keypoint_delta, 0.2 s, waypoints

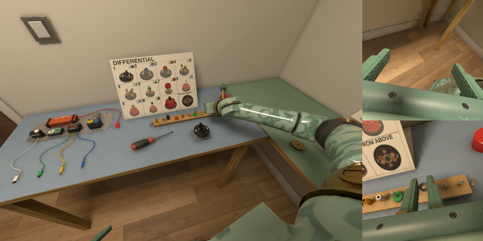R 144 453 561, -22 58 79, 97 1 26, 15. L -212 626 40, 45 52 73, 88 -9 -47, 110. Base. Camera 1324, 0 71 71, 100 0 0

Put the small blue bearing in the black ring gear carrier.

R479443433503500501494500499 L500500500 B500500500
